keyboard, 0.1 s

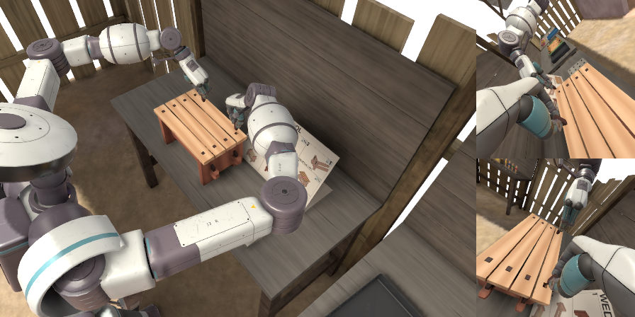R -11 1051 994, -1 100 2, -55 -2 84, 0, tips 21 45 153, 24 71 155, 9 55 79. L -149 1017 1122, 19 97 13, -69 4 72, 0, tips 22 -45 152, 24 -72 154, 9 -56 79. Base. Camera 1323, 0 79 61, 100 0 0

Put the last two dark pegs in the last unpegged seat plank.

R> a1 f2 w1 L> a10 f5 w20
